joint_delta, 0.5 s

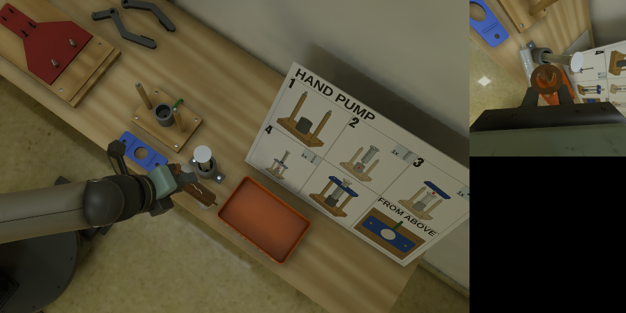R joints 76 29 32 102 3 20 -118, 472 -455 131, 53 -24 -81, 72 -37 59, 30. Torso joints 426. Camera 399 -632 1027, 19 14 -97, 59 -81 0

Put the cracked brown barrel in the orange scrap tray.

R282608259338194490428470
